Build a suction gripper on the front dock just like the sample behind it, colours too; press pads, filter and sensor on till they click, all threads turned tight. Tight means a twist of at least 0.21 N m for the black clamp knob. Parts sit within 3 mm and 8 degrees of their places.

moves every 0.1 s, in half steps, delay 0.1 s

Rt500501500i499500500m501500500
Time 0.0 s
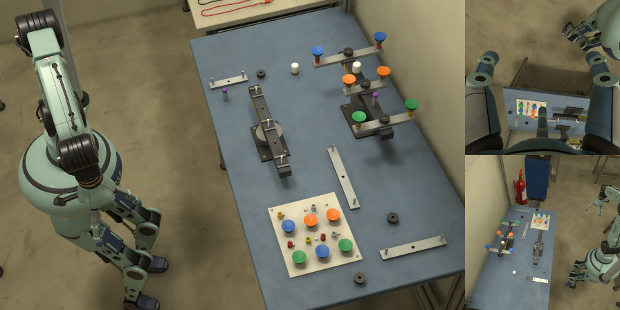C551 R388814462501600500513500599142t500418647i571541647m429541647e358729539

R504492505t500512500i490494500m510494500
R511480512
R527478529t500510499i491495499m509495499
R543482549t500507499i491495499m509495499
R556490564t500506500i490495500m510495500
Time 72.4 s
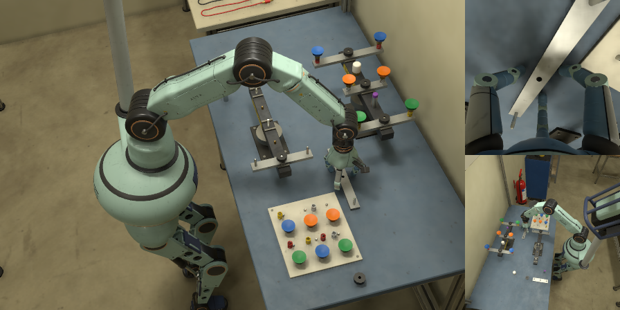C551 R548893538500600500402500481062t500461647i533519646m467520647e487771545

hold
Rt500516501i491495500m509495500
hold
Rt500517500
Rt500513498m503498500
Rt500518496i496496500m503497500
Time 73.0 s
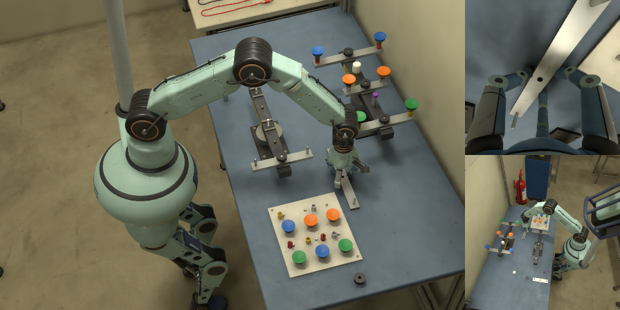C551 R549893538500600500402500481043t500474648i526517647m474517647e487771545

Rt500522493i494493499m504494499
Rt500525490i493489498m506490498
Rt500526487i492485496m507485496
Rt500525485i491480494m507480494
Rt500524486i490478493m508479493
hold
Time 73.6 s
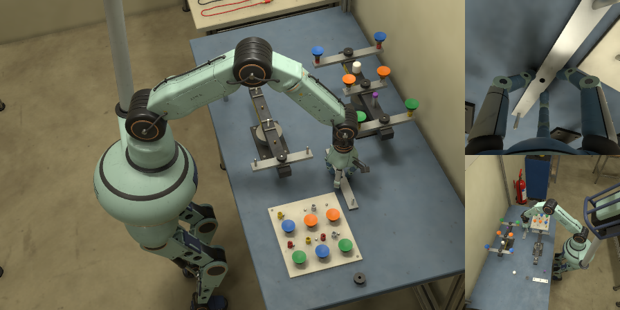C551 R548893538500600500402500481040t500479648i525519647m475519647e487771545

hold
R503482499
R503462499
R500438500
R497422501500498500500
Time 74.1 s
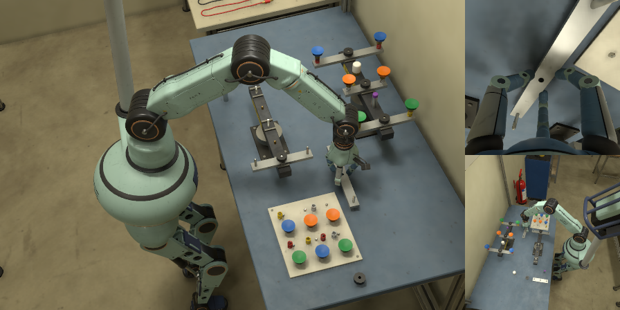C551 R548888538500600500402500481040t500477648i525517647m475517647e485769545

R492408505500488500500
R481406511500478500500
R459418526500468500500
R441432540500462500500
R429450552499458502500
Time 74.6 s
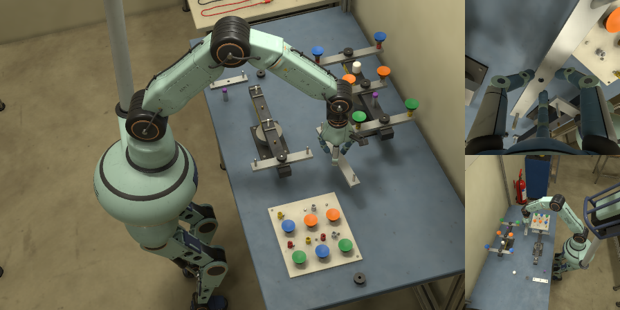C551 R542865542501600500407501463040t500477648i525517647m475517647e474754547

R423464557501458503500
R421474564501458503500
R425480566502460501500
R426486571502460501500
R428490575502458501500
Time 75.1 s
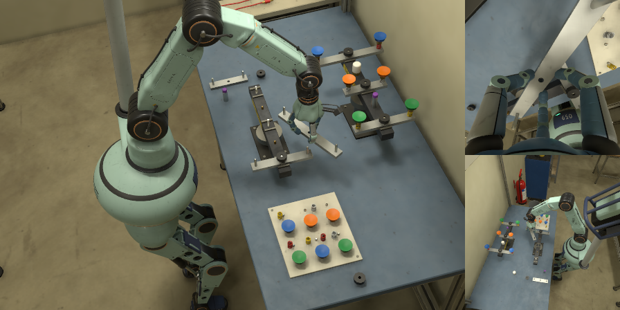C551 R521858559500600500428500430040t500477648i525517647m475517647e457741553

R432492577500458500500
R434494581500460500500
R437498583501460503500
R443500585501460503500
R447498587502460501500
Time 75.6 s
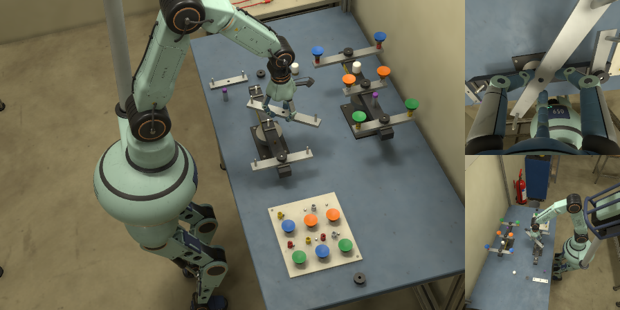C551 R503856580500600500460500408040t500477648i525517647m475517647e445735559

R446498591502460501500
R451500595502458501500
R456500595502458501500
R460500596502460501500
R464504593502460501500
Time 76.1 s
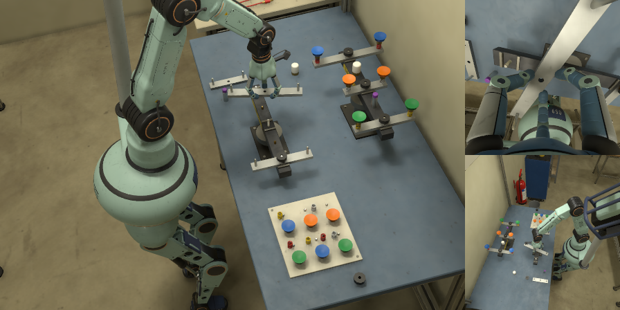C551 R490856604500600500498500400040t500477648i525517647m475517647e440734566

R472514577502466501500
R482524555502474501500
R493524529502486501500
R499518509502494501500
R500510500
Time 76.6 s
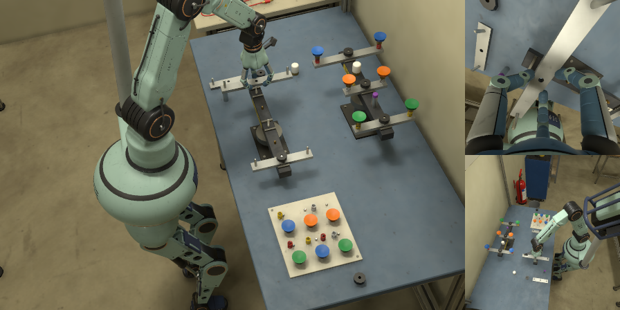C551 R485861619500600500522500402040t500477648i525517647m475516647e442737575

hold
hold
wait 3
R497500501501500498500
R496502500
R496504500
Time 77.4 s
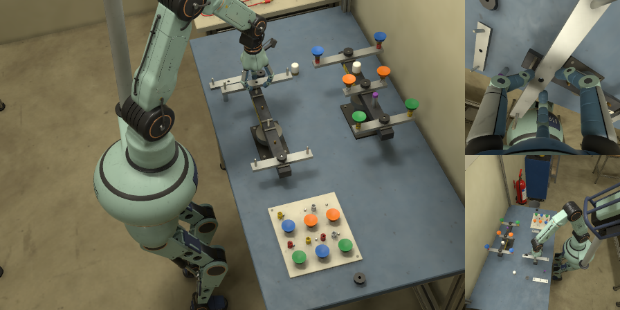C551 R484862619500600501522501402040t500477648i525517647m475516647e443737576

R497504501501498498500
R499506502
R500508500
R500510500
R500510500
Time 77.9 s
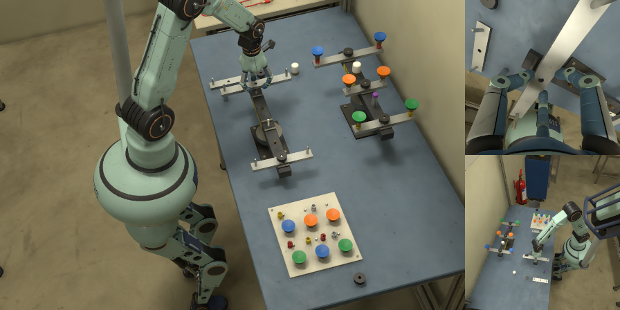C551 R484864619501600501523501403040t500477648i525517647m475516647e443738576

R500508500
R500508500
R498508499
R498508499
R500508500
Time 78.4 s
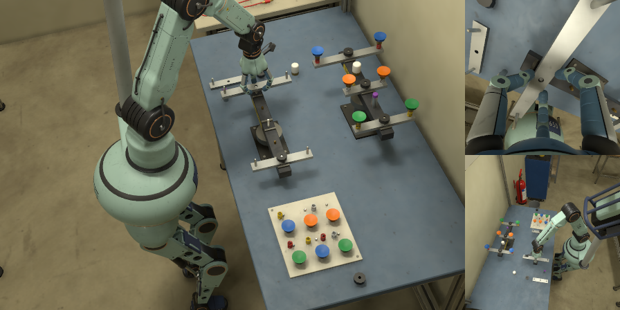C551 R484867619501600501523501403040t500477648i525517647m475516647e445739578

R500508500
R500508500
R500508500
R500508500
R500506500
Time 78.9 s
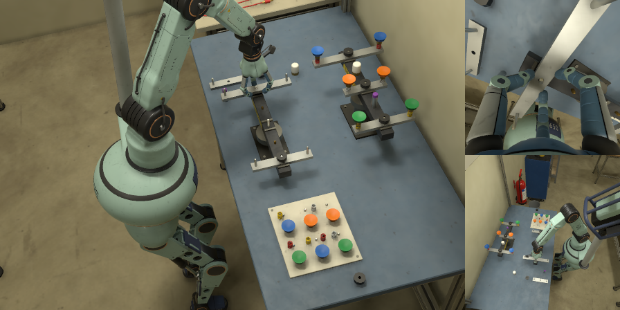C551 R484870619501600501523501403040t500477648i525517647m475516647e446740579

hold
R500500500
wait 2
R500500500t500502499i500499500m500499500
Rt500500499i499500500m501500500
Rt500498500i502501500m498501500
Rt500497500i504501500m496501500
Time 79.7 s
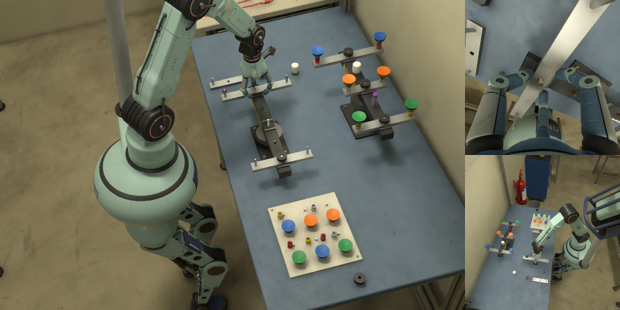C551 R484871619501600501523501403042t500475648i525518648m474518647e447741579

Rt500487499i510503499m490504499
Rt500485499i512505499m486506499
Rt500489499i508503499m491503500
R500498500t500496499i501499500m499500500
Rm504497500
